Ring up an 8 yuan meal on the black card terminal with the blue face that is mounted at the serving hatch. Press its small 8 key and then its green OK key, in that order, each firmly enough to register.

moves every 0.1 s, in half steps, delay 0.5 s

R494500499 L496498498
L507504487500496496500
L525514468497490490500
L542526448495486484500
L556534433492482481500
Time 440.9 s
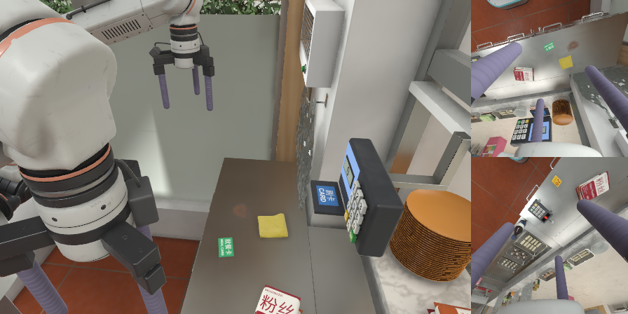C535 R469580289500600500512500599116e384566282 L470581422500600500512500599116e378552409

L564536426492478477500
L565536424490478477500
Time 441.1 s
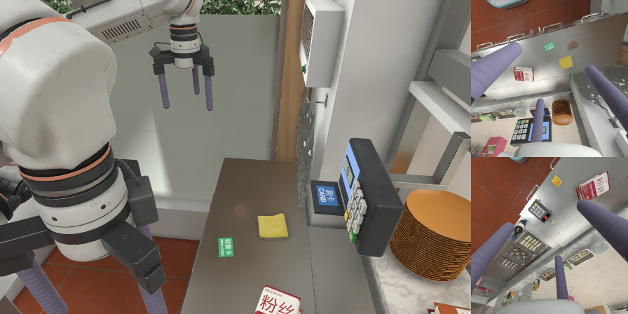C535 R469580289500600500512500599116e384566283 L471581422500600500512500599116e378552409

L563534424488480475500
L563534424488482475500
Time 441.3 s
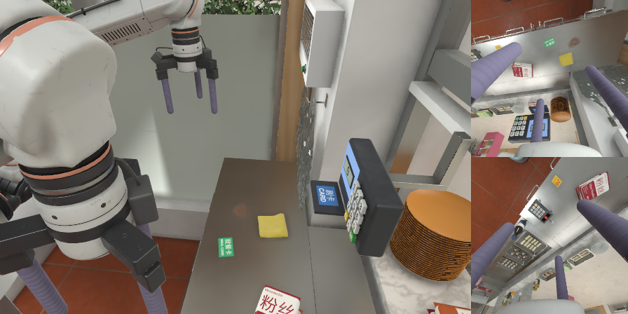C535 R469580289500600500512500599116e384566283 L475583418505600498507501600116e379551407

L564534426488482475500
L563536424486482475500e512514453
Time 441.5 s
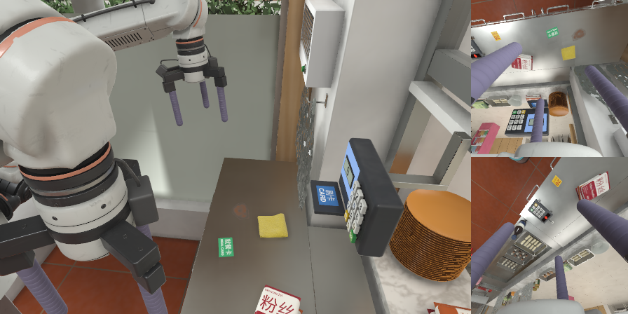C535 R469580289500600500512500599116e384566283 L482588410512599496500504600116e379552404

L563534424484484475500e514516453
L563534422484486475500
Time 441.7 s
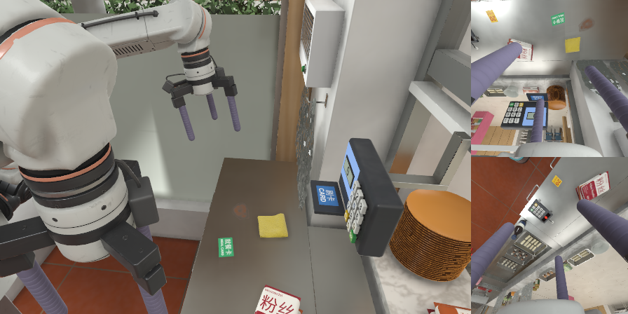C535 R469580289500600500512500599116e384566283 L489592402521598494492508599116e379552399

L561534424482486476500
L561534424480486476500
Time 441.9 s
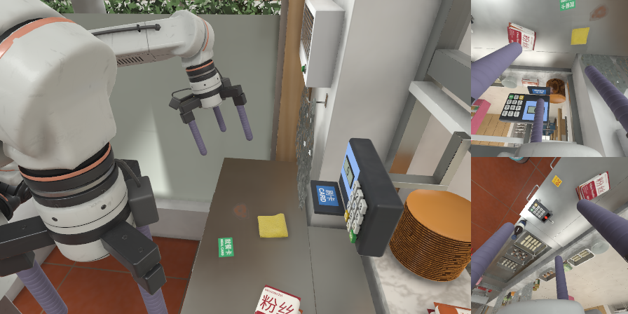C535 R469580289500600500512500599116e384566283 L496596394530595491486513598116e380552395

L561534424480486476500
L561534422480488478500
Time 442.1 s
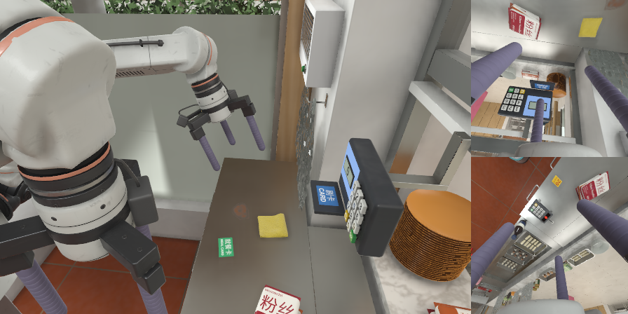C535 R469580289500600500512500599116e384566283 L505601384541591488480522596116e381554387

L559532422476490478500
L559534420474490478500
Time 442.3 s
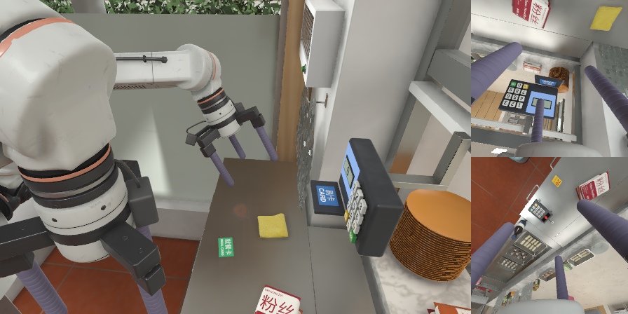C535 R469580289500600500512500599116e384566283 L511604377547587486478527594116e382555385

L556534425474490480500
L552530431474490482500
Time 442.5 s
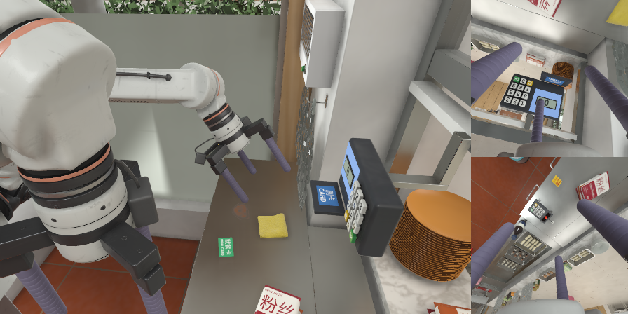C535 R469580289500600500512500599116e384566283 L518608369555582482476536590116e383557381

R494502501 L541522444479492486500
L526514459483496489500
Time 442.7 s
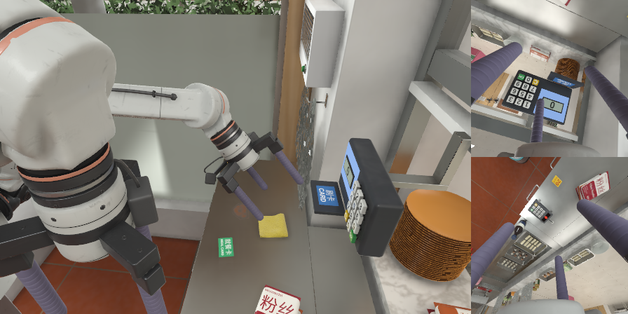C535 R469580289500600500512500599116e384566283 L525612361562576479475545586116e386560378

L512504477489498493500e518520496
L503498494e512514495
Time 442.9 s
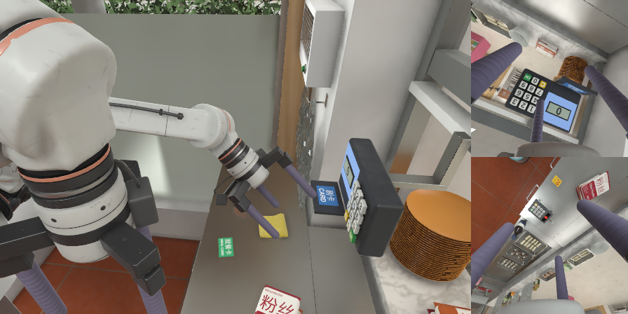C535 R469580289500600500512500599116e384566283 L533617350569567474475557579116e390564375

L498498498
hold
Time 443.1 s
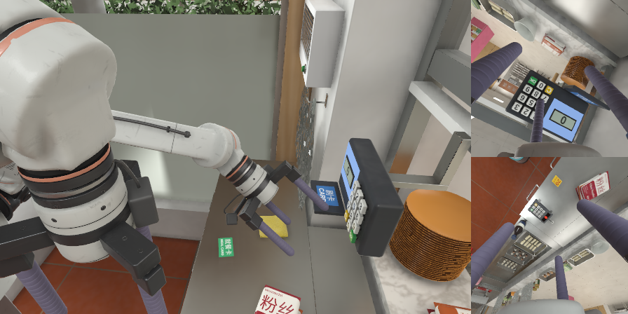C535 R470580289500600500512500599116e384566283 L538620344574561471476564573116e394568374

hold
hold
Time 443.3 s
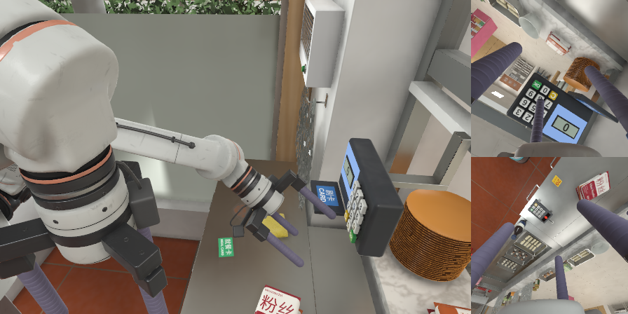C535 R470580289500600500512500599116e384566283 L540621342575558469477567570116e394568374

hold
L494494503
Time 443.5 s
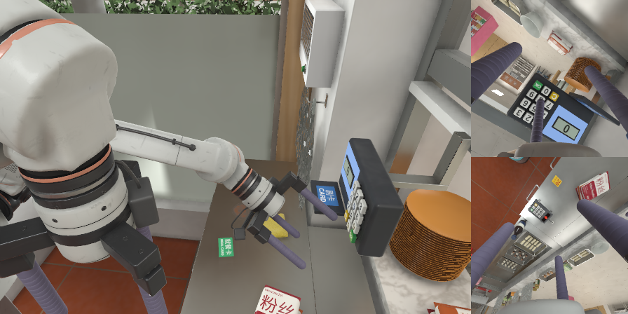C535 R469580289500600500512500599116e384566283 L541621341576558469477568570116e395569373

hold
hold
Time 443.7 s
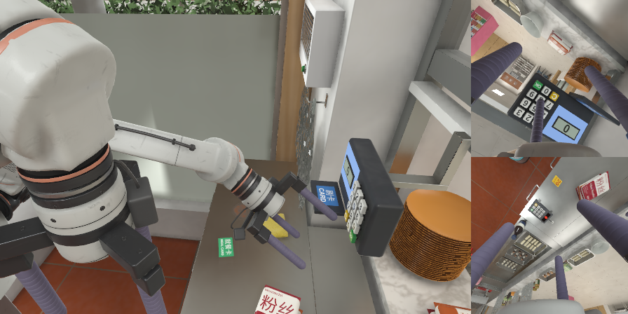C535 R469580289500600500512500599116e384566282 L541621341576558469477568570116e395569373

hold
hold
L518498500
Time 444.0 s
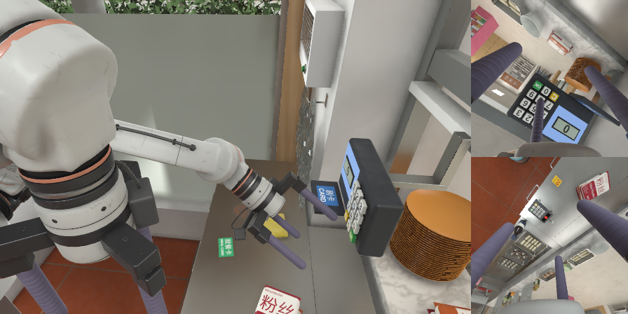C535 R469580289500600500512500599116e384566282 L541621341576558469477568570116e395569373

L536494503
L538496503
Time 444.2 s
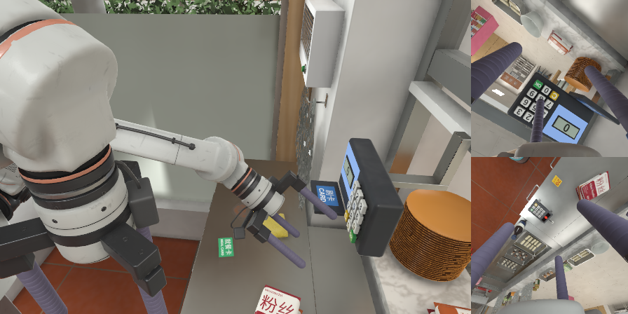C535 R469580289500600500512500599116e384566282 L540621341576557469477568570116e395569373

L528498499
L518498498
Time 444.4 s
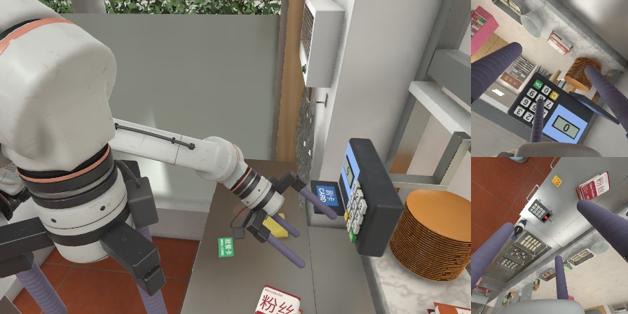C535 R469580289500600500512500599116e384566282 L540621341576558469477568570116e395569373

L506496499
L490496501
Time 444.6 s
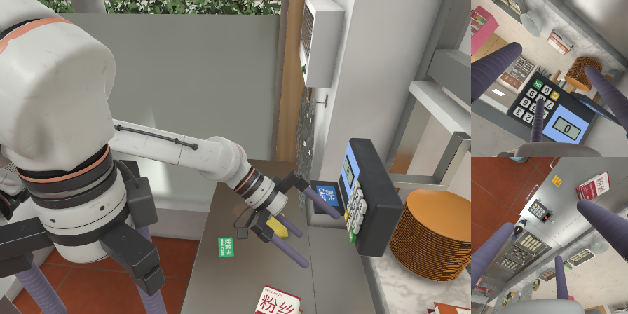C535 R469580289500600500512500599116e384566282 L543621341576558469477568570116e396570373

L472498501
R496502500 L467512489
